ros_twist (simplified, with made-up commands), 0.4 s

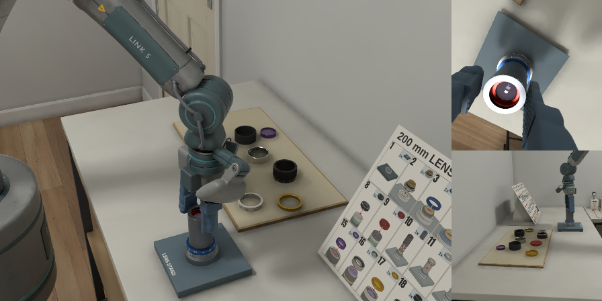R 444 -314 113, -1 1 -100, 25 -97 -1, 53. Base. Camera 172 -1038 757, 33 78 -53, 92 -40 0

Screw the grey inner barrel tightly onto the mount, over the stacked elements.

twist: {linear: {x: 0.034, y: 0.033, z: 0.001}, angular: {x: 0.00, y: -0.02, z: 2.04}}
gripper: {position: 0.053}
cmd_vel: {linear: {x: 0.000, y: 0.000}, angular: {z: 0.000}}
